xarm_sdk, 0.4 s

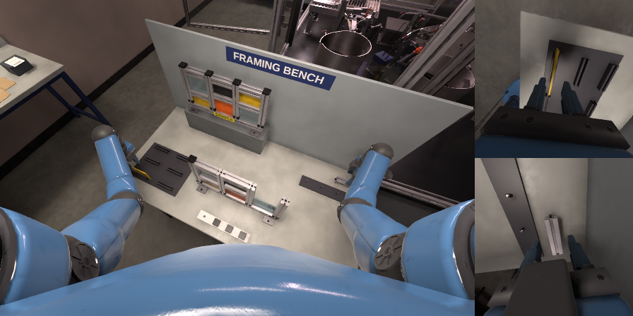R 473 -538 70, 0 0 -100, 91 -42 0, 54. L 529 477 116, -1 0 -100, 90 -43 -1, 32. Base. Camera 99 -2 909, 50 0 -87, -1 -100 0
right.set_servo_cartesian([472.9, -538.3, 69.8, -180.0, 0.0, 65.3])
right.set_gripper_position(492)
left.set_servo_cartesian([529.0, 477.2, 116.0, -179.7, 0.2, 64.3])
left.set_gripper_position(293)
base.move(0.0, 0.0, 0.0)

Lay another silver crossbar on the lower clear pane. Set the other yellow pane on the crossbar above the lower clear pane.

right.set_servo_cartesian([469.0, -544.9, 61.9, -179.9, 0.0, 64.8])
left.set_servo_cartesian([528.3, 483.9, 104.4, -179.7, 0.2, 63.9])
base.move(0.1, -0.1, 0.0)
